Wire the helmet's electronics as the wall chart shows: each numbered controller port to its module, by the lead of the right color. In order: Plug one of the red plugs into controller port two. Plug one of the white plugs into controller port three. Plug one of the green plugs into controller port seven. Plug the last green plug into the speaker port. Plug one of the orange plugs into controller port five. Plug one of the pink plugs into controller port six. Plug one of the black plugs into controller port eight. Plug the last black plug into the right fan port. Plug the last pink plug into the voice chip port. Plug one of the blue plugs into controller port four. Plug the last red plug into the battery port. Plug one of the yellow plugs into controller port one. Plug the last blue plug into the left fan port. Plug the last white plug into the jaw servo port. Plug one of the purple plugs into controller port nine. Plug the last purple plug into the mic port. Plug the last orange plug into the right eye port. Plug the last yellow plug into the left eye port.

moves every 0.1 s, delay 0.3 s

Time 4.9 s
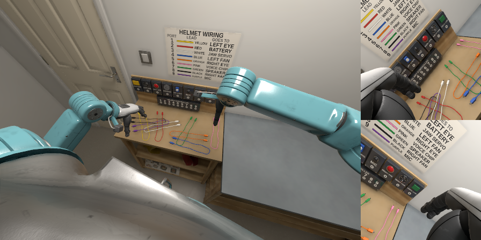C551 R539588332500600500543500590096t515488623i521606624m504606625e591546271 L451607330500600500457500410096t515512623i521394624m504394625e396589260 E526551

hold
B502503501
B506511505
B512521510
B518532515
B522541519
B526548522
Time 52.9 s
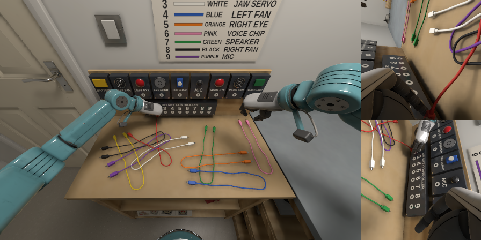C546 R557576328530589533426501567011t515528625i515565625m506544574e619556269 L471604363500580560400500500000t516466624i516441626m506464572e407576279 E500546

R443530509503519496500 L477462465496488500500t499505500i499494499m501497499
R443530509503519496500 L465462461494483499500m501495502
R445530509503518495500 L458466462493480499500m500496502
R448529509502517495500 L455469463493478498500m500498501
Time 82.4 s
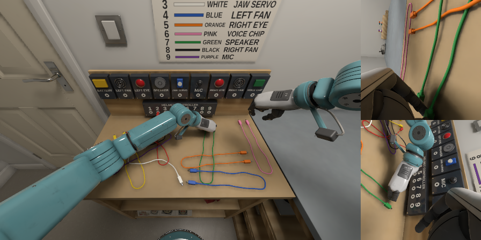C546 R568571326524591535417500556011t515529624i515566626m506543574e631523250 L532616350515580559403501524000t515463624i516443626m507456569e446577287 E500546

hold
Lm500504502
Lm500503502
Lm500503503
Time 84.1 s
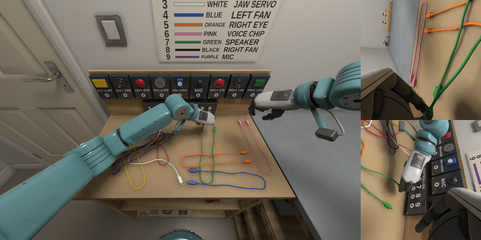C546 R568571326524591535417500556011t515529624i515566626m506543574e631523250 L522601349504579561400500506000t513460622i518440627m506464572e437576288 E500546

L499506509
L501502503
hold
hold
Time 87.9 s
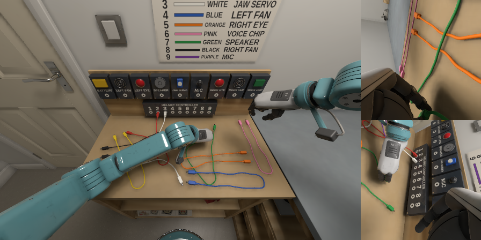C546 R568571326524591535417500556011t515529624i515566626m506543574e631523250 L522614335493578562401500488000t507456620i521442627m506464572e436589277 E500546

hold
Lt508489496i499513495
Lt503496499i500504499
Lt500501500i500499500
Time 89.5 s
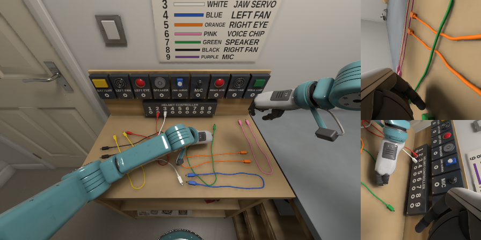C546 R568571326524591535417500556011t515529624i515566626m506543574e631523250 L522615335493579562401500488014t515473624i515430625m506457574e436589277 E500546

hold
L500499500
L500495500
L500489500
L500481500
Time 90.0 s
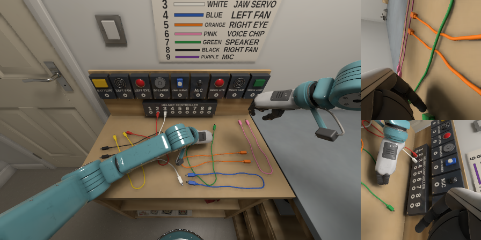C546 R568571326524591535417500556011t515529624i515566626m506543574e631523250 L522615334493578562401500488011t515472625i515434625m506457574e436589277 E500546

L500477500
L500481500
L500487500
L500494500
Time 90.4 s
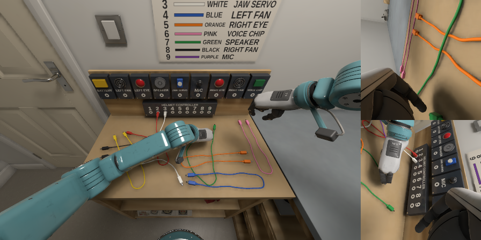C546 R568571326524591535417500556011t515529624i515566626m506543574e631523250 L522609334493578562401500489011t515472625i515434625m506457574e436587279 E500546

hold
hold
hold
L500499501500506500500
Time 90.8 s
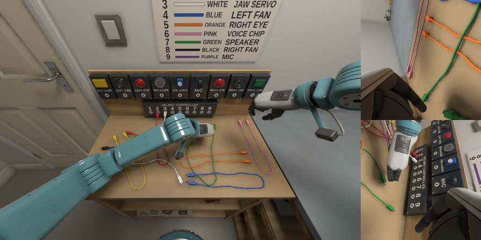C546 R568571326524591535417500556011t515529624i515566626m506543574e631523250 L521604334493579562401500488011t515472625i515434625m506457574e436585281 E500546

L499498501499514500500
L496496502498524501500
L495495503498532501500
L495494505498536500500
L496494506498537500500
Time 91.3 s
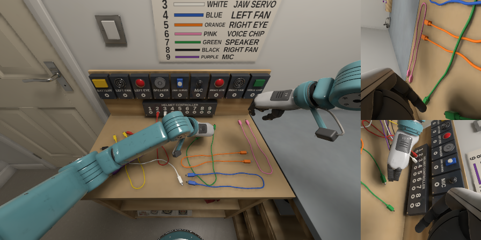C546 R568571326524591535417500556011t515529624i515566626m506543574e631523250 L522604335501579561400499503011t515472625i515434625m506457574e432582283 E500546

L497495506498535500500
L498498505498531500500
L499506503499520500500
L500512501500509500500
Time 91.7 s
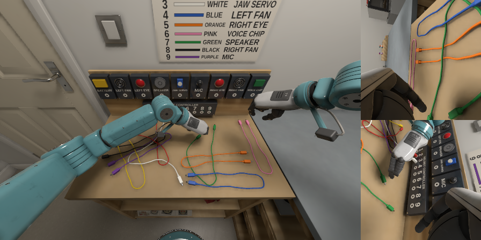C546 R568571326524591535417500556011t515529624i515566626m506543574e631523250 L521602336530581551415499552011t515472625i515434625m506457574e429571289 E500546

L500510500
hold
L500501500500500500500
hold
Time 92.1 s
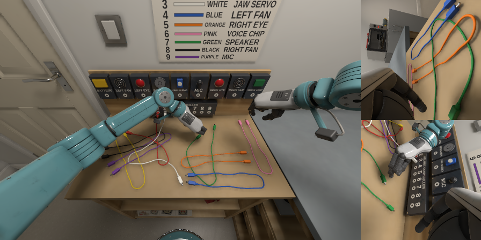C546 R568571326524591535417500556011t515529624i515566626m506543574e631523250 L521604337542581541430500572011t515472625i515434625m506457574e433571291 E500546

hold
L499511499500499500500
L499522499500498499500
L500524499
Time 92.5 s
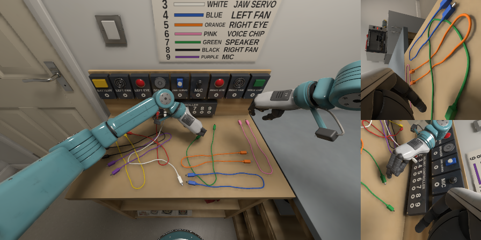C546 R568571326524591535417500556011t515529624i515566626m506543574e631523250 L521605337542581541430500572011t515472625i515434625m506457574e433571290 E500546

L500518500
L500512500
L500508500
L500505500
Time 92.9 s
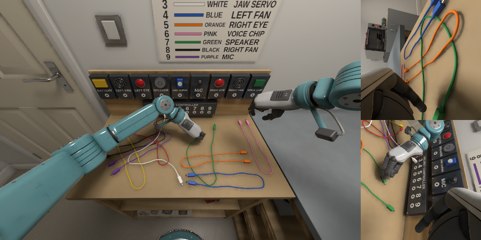C546 R568571326524591535417500556011t515529624i515566626m506543574e631523250 L521613336542581542429500571011t515472625i515434625m506457574e434575288 E500546

L500502500
hold
hold
Lt501494500i500503501
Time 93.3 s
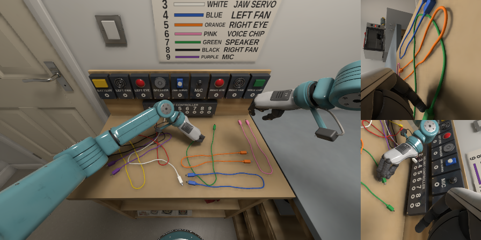C546 R568571326524591535417500556011t515529624i515566626m506543574e631523250 L521616337542581542429500571011t514472625i515434625m506457574e434576288 E500546

hold
Lt501493499i500505500
Lt501494499i501507499
Lt500495500i501507500
Li501506500
Lt501496498i501506498m500500499
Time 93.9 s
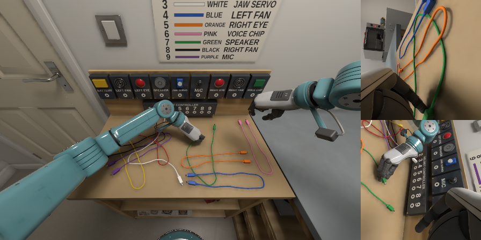C546 R568571326524591535417500556011t515529624i515566626m506543574e631523250 L521616337542581542429500571003t515466624i515438626m506457575e434576288 E500546

Lt502485493i503516493m500500497
Lt503475488i504524488
Lt503476490m500500497
Lt503475489i504525488m500500497
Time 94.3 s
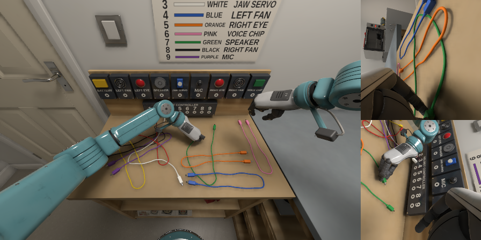C546 R568571326524591535417500556011t515529624i515566626m506543574e631523250 L521616337542581542429500571000t515464624i516441626m506457574e434576288 E500546

Lm500500497
Lm500500497
Lt504481492i504518492m500500497
Lt503489496i502511496m500500497
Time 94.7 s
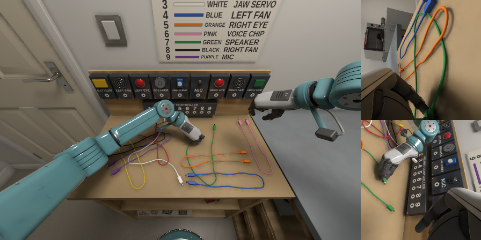C546 R568571326524591535417500556011t515529624i515566626m506543574e631523250 L521616337542581542429500571000t514463623i516442625m506457570e434576288 E500546

Lm500505500
Lm500504501
Lm499504502
Lt502488496m499503503
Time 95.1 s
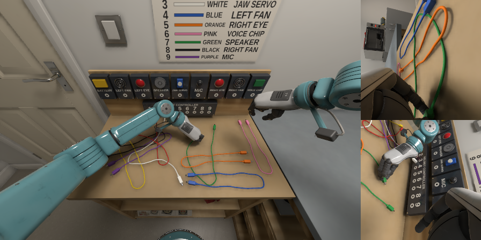C546 R568571326524591535417500556011t515529624i515566626m506543574e631523250 L521616337542581542429500571000t515463623i517442625m506457566e434576288 E500546

hold
Lm500503503
hold
hold
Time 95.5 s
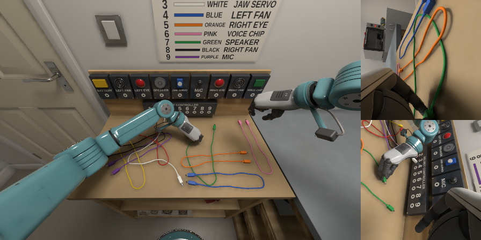C546 R568571326524591535417500556011t515529624i515566626m506543574e631523250 L521616337542581542429500571000t515464624i516442625m505464572e434576288 E500546

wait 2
L500491500
L500480500501498500500
L500468503501492500500
L500463505500484500500
L500473508500475500500
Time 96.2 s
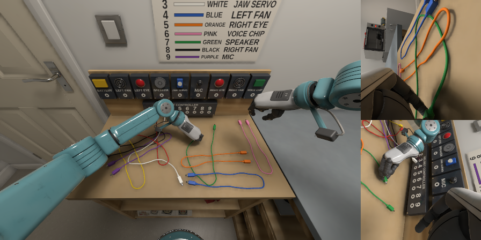C546 R568571326524591535417500556011t515529624i515566626m506543574e631523250 L521612336542580543428500570000t515463624i516442625m506465572e433575288 E500546

L500486510501468500500
L500493510501465499500
L500495512501466499500
L501501519501470499500
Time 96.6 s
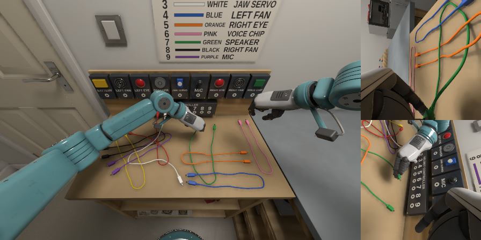C546 R568571326524591535417500556011t515529624i515566626m506543574e631523250 L520601340524580555409499542000t515463624i516442625m506465572e428572289 E500546

L501507525501476499500
L500510522500486500500
L499509516500495500500
L499505509
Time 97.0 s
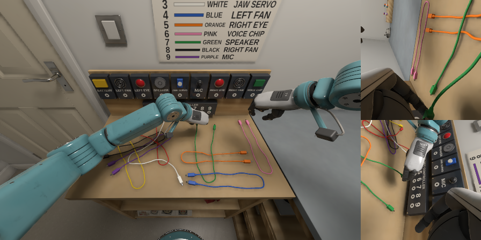C546 R568571326524591535417500556011t515529624i515566626m506543574e631523250 L519601348500579561400500499000t515463624i516442625m506465572e433575288 E500546

hold
L500501500
hold
hold
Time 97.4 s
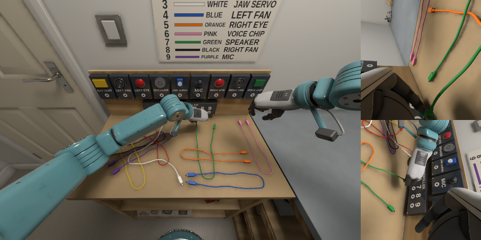C546 R568571326524591535417500556011t515529624i515566626m506543574e631523250 L519603353497579561400500495000t515463624i516442625m506465572e435575288 E500546

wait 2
L499503508
L498505516499501500500
L499504518
L499501515
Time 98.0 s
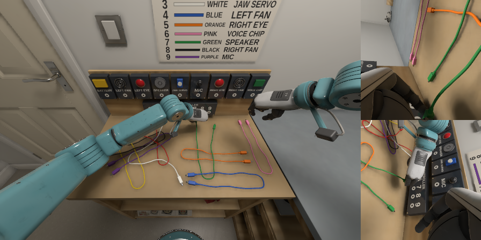C546 R568571326524591535417500556011t515529624i515566626m506543574e631523250 L518604355497579561400500495000t515463624i516442625m506465572e435575289 E500546

L500499511
L500500509
L499500508
L499500507
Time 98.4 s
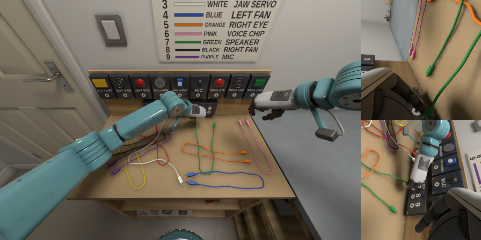C546 R568571326524591535417500556011t515529624i515566626m506543574e631523250 L518605361498580560400500496000t515463624i516442625m506465572e438572290 E500546

L499500504
L499500503
hold
hold
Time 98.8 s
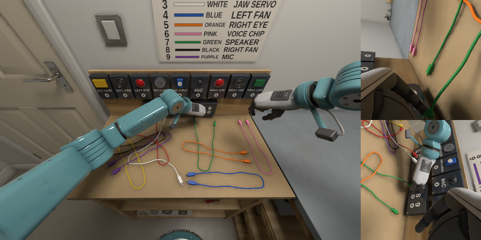C546 R568571326524591535417500556011t515529624i515566626m506543574e631523250 L518605363498580560400500496000t516463624i516442625m506465572e439571291 E500546

L497501504500502500500
L496501507500505500500
L494500509500506500500
L494500510501504500500
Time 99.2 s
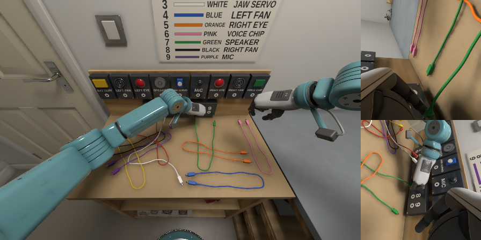C546 R568571326524591535417500556011t515529624i515566626m506543574e631523250 L518605363499580560400500497000t516463624i516442625m506465572e439571291 E500546

L495500507500502501500
L497500505
L498500505
L499501504
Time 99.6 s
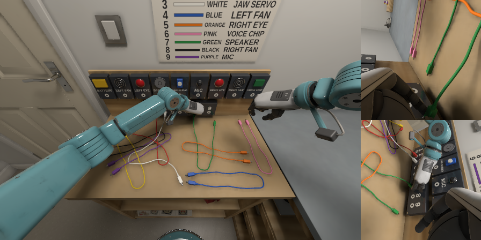C546 R568571326524591535417500556011t515529624i515566626m506543574e631523250 L517604365503580560400501504000t517462623i516440625m506465572e439569292 E500546

L500502504501497500500
L500503504501495500500
L498504503
L497505503
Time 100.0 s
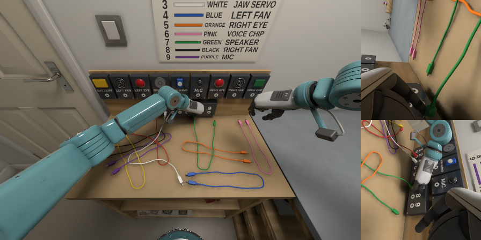C546 R568571326524591535417500556011t515529624i515566626m506543574e631523250 L518604366502580560400500503000t518462623i516441625m506465572e440569292 E500546

L495504503500501501500
L495503502500503501500
L498502499500500500500
L501501496500495500500
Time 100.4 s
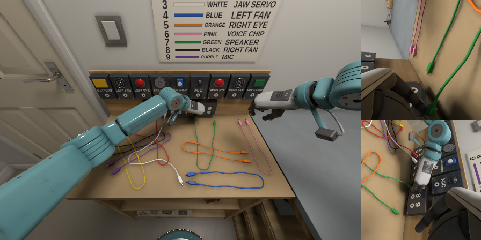C546 R568571326524591535417500556011t515529624i515566626m506543574e631523250 L518605365502580560400500502000t517462623i516440625m506465572e440569292 E500546

L502500496
hold
hold
hold
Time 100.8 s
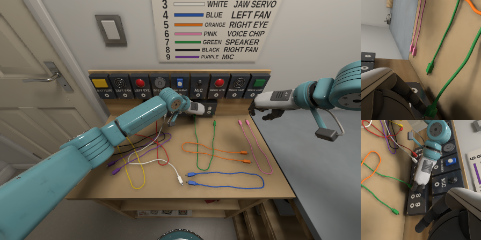C546 R568571326524591535417500556011t515529624i515566626m506543574e631523250 L518605364500580561400500499000t516462623i516440625m506465572e440570291 E500546

L500500499500499500500
hold
L500501497
L500500491e493501500
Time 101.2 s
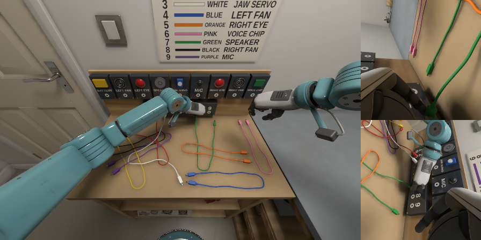C546 R568571326524591535417500556011t515529624i515566626m506543574e631523250 L518605364499580560400500498000t516462623i516440625m506465572e440570291 E500546

L500502481499499500500
L500506472498498500500
L500513471497497500500
L501520477498496500500
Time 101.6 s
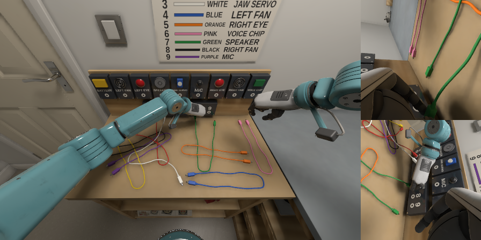C546 R568571326524591535417500556011t515529624i515566626m506543574e631523250 L518605360499580560400500497000t516462623i516440625m506465572e437571291 E500546

L501521485498497500500
L501517492
L500510497
hold
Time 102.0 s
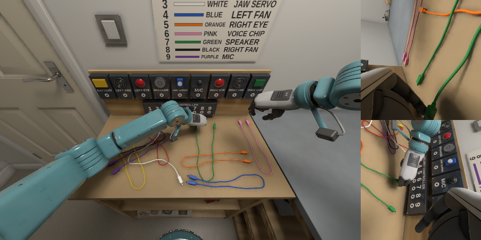C546 R568571326524591535417500556011t515529624i515566626m506543574e631523250 L518613349496582557400500493000t516462623i516440625m506465572e435578286 E500546

hold
hold
Lt500495498i501507498
Lt500501500i500501500
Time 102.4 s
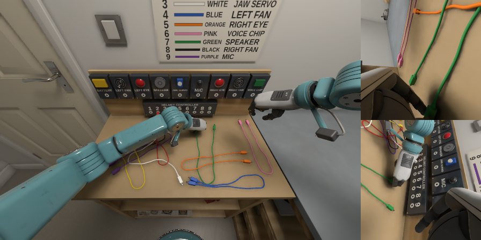C546 R568571326524591535417500556011t515529624i515566626m506543574e631523250 L518615349496582557400500493000t516462623i516440625m506465572e435579286 E500546

Li500499500
Lt500501500i500498500
Lt500501500i500498500
Lt500503500i500497500
L500501499501501501500t500503500i499497500
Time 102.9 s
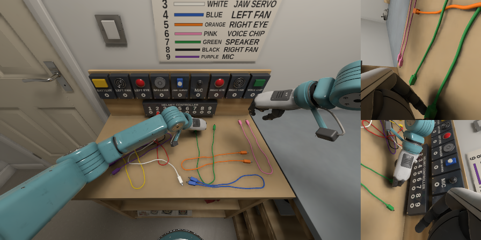C546 R568571326524591535417500556011t515529624i515566626m506543574e631523250 L518615349496582557400500493000t516464623i516439626m506465572e435579286 E500546

L500501498t500504501m500498500
L500502497501502500500t500504501m501494502
L501502496501503500500t499504501
L500503496501504500500m500497501
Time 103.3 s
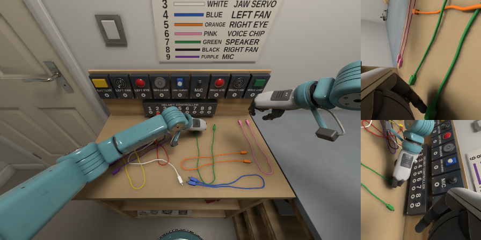C546 R568571326524591535417500556011t515529624i515566626m506543574e631523250 L518615348496582558400499493003t516467624i515435626m506464572e434579285 E500546

L500502497m500498500
L500501498500502500500t500501500m500498500
hold
L500501500
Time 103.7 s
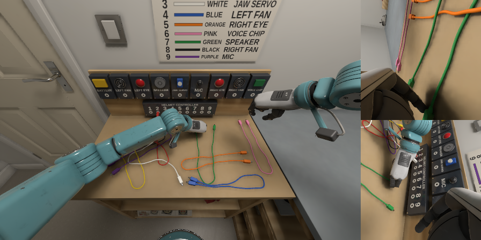C546 R568571326524591535417500556011t515529624i515566626m506543574e631523250 L519616347499581559400500498009t515471625i515435626m506459573e433580285 E500546

Lt501501500m500499501
Lt501497500i501504500
Lt501495500i501506500
Lt500495500i501507500
Lt500495500i501508500
Lt500495500i501508499
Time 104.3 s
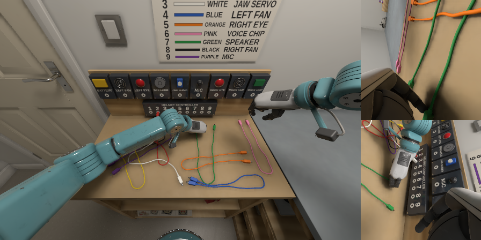C546 R568571326524591535417500556011t515529624i515566626m506543574e631523250 L519615347499581559400500499008t515469625i515436626m507457574e433579285 E500546

Lt500495500i501509499
Lt500496498i501509497
Lt501485494i503519493m500500498
Lt503475489i505527487m500500497
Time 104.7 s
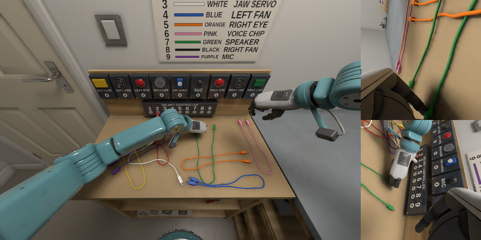C546 R568571326524591535417500556011t515529624i515566626m506543574e631523250 L519615347500581559400500499001t515465625i515441627m507457574e433579285 E500546

Lt504471487i506529485m500500497
Lm500500497
Lm500500497
Li506529486m500500497
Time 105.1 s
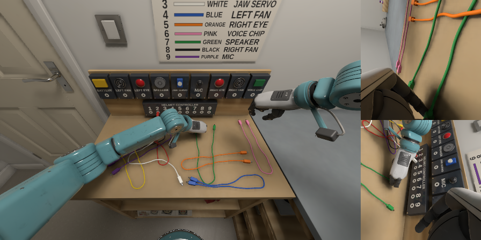C546 R568571326524591535417500556011t515529624i515566626m506543574e631523250 L519615347500581559400500499000t515464624i516444626m507457571e433579285 E500546

Lt504473488m500500497
hold
Lm499505500
Lm499504501
Lm499504501
Lm500503503
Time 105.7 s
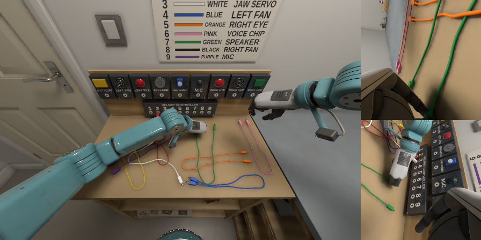C546 R568571326524591535417500556011t515529624i515566626m506543574e631523250 L519615347499581559400500499000t515464624i516443626m506458567e433579285 E500546

hold
Lm500502503
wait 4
L499494501
L499484501
L501469500
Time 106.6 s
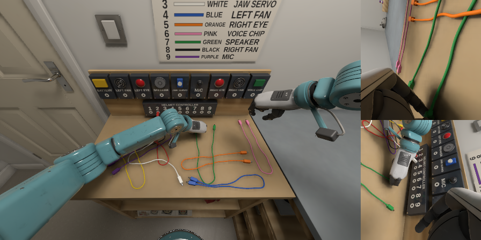C546 R568571326524591535417500556011t515529624i515566626m506543574e631523250 L519615347499581559400500499000t515464624i516443626m506464572e433579285 E500546

L501462499501500500500
L501472504502501500500
L501489511503501500500
L501502513502501500500
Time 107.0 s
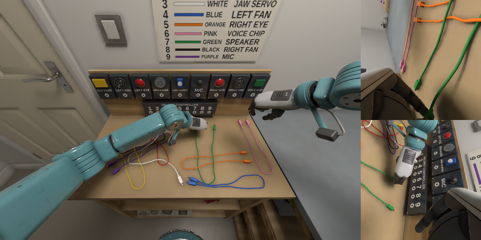C546 R568570326524591535417500556011t515529624i515566626m506543574e631523250 L519606347499581559400500499000t515464624i516443626m506464572e432575288 E500546

L501505511
L500504507
hold
hold
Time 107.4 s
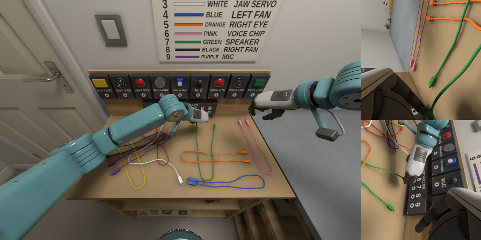C546 R568571326524591535417500556011t515529624i515566626m506543574e631523250 L519602351500579561400500500000t515464624i516444626m506464572e434573289 E500546

hold
L499503508497500500500
L498506517495500499500
L499504518
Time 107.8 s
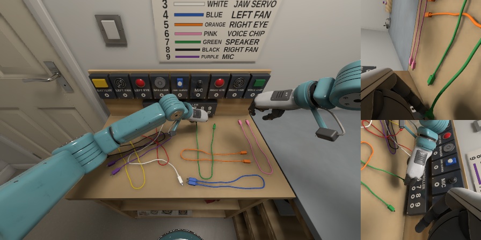C546 R568571326524591535417500556011t515529624i515566626m506543574e631523250 L519603352500579562400500500000t515464624i516444626m506464572e434573289 E500546

L500501515499500500500
L500499512
L500500510
L499500508
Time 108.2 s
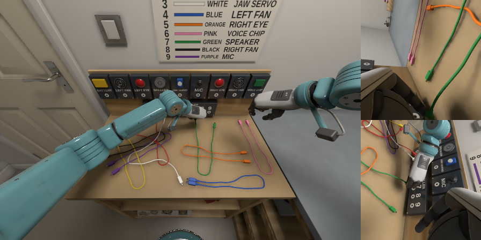C546 R568571326524591535417500556011t515529624i515566626m506543574e631523250 L519605359500582558400500500000t515464624i516444626m506464572e437571291 E500546

L498500507
hold
hold
hold
